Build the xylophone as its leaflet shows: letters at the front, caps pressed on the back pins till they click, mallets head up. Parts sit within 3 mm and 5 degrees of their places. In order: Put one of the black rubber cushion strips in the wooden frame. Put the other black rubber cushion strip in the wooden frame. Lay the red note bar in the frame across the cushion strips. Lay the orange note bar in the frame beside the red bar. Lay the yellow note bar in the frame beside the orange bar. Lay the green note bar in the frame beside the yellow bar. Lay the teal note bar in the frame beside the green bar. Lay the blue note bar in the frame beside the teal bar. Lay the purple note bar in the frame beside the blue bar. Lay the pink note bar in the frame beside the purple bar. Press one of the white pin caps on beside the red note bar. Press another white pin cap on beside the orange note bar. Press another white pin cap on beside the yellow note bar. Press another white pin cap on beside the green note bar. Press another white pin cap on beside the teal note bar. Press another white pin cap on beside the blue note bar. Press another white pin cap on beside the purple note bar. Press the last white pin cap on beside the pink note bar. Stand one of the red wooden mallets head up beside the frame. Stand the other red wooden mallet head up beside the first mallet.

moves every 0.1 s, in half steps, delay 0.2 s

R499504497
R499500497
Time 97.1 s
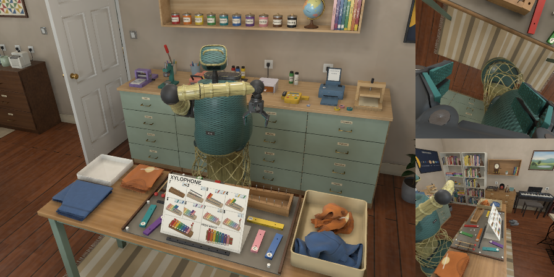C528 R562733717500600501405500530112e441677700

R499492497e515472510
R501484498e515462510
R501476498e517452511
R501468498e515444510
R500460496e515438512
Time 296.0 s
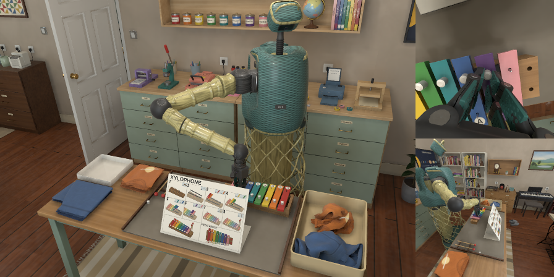C528 R532789638500600499439500579014e430687677

hold
hold
hold
R501504498500500500510
hold
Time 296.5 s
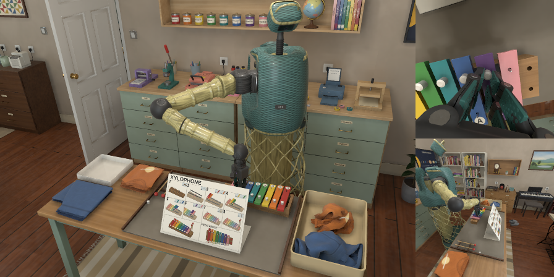C528 R532789638500600500439500579014e430687677

hold
hold
R501500498
R501484498
R494468498500500500517
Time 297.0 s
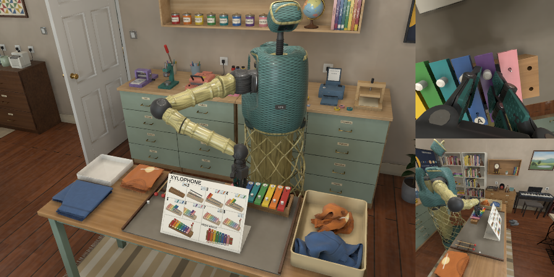C528 R532789639500600500439500579024e430687677

R470466499502504501500e465478557
R439470498502510501500e454482587
R405480498500516500500e444478618
R383488498500522500500e443482639
R377494498502526501500
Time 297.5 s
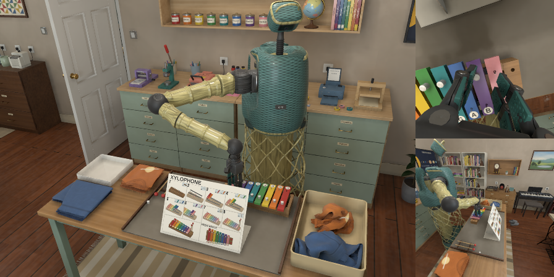C528 R523781639500600500443500582041e425684685

R376496500502528501500
R374498499502532501500
R374500499501534503500
R374502499499534502500
R374506499499536502500
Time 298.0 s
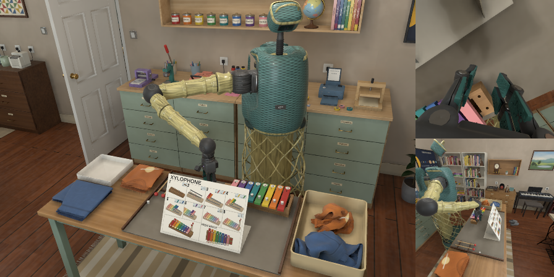C528 R488779639501600501467499594041e415680716

R378518501501536503500
R380532501502534501500
R380538499502534501500
R380538501501534503500
R380538501499532502500
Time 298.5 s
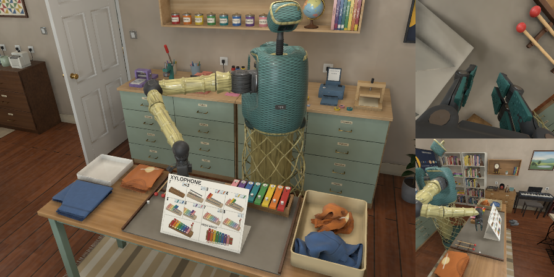C528 R454783640501600501500499600041e412680736

R382538502499530502500
R386538502499526502500
R397536500499522502500
R419532499501518503500
R445528498501512503500
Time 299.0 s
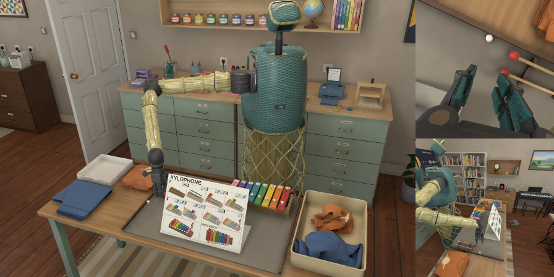C528 R421793641501600501528499596041e412681741

R467522498499506504500
R482518497499504504500
R498508499
R510498497
hold
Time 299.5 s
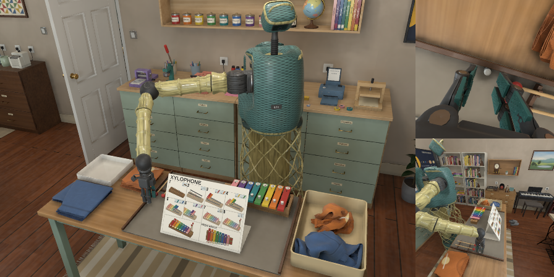C528 R406801642500600501537499593041e412681739

hold
hold
hold
R512498496
R514498497
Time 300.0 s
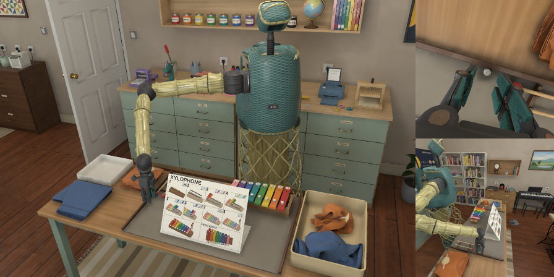C528 R407801642499600501537500593041e412681741

R514498497
R513498494
R510500495
hold
hold
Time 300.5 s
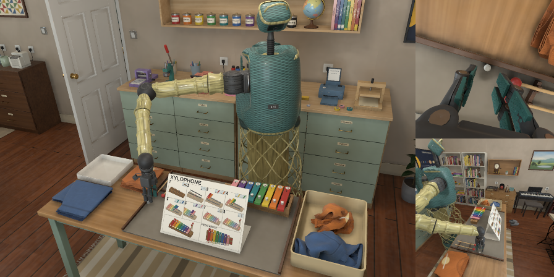C528 R409799641499600501537500593041e412681741

R503508497501500498492
R499522497
R496538499503500499500
R498544499
R501540498
